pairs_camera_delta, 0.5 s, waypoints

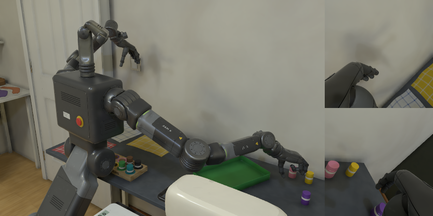R 543 273 1336, 24 90 35, 97 -24 -4, 60, tips 15 9 124, 24 84 125, 6 84 125, -10 40 66, -22 39 60. L -181 -251 1786, 0 94 35, -75 23 -62, 96, tips 15 12 123, 21 -106 124, 4 -106 125, -13 -107 122, -28 -104 102. Base. Camera 831, 0 -94 -35

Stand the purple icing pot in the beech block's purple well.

R: position x=+38 y=+35 z=-42 rotation rx=-0.1 ry=+10.6 rz=+3.6 grip=+1 thumb thumb_x=+0 thumb_y=+0 thumb_z=+0 index index_x=+0 index_y=-1 index_z=+0 middle middle_x=+0 middle_y=+0 middle_z=+0 ring ring_x=+0 ring_y=+0 ring_z=+0 little little_x=+0 little_y=+0 little_z=+0 | L: position x=+1 y=+1 z=-1 rotation rx=+0.0 ry=-0.4 rz=-0.3 | base forward=+0 left=+0 turn_left=+0.0
